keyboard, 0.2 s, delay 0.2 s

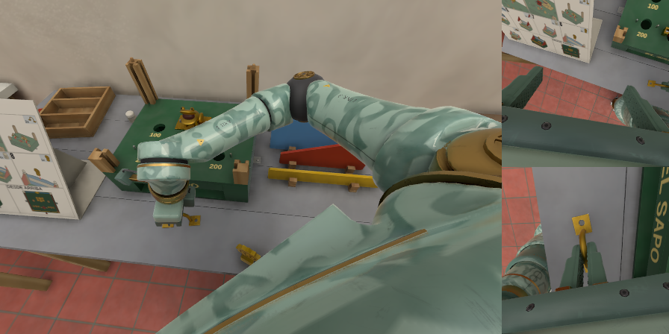R -180 466 192, -20 98 -2, -8 0 100, 7. L -431 139 165, -23 90 37, 97 25 1, 110. Base. Head -34 54. Camera 571, 0 81 58, 100 0 0

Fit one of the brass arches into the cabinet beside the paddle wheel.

R> a20 r24 w30 e2 x7
